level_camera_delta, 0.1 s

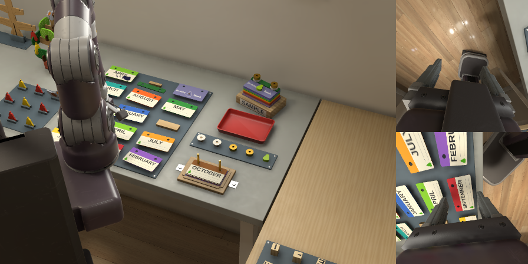R -300 1187 1241, 0 100 1, -39 1 -92, 68. L -814 1135 1230, 0 100 0, 94 0 35, 94. Base. Camera 1235, -2 69 73, 100 3 0

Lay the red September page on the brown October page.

R496501502500500501500 L500500500500500500500 B500500500
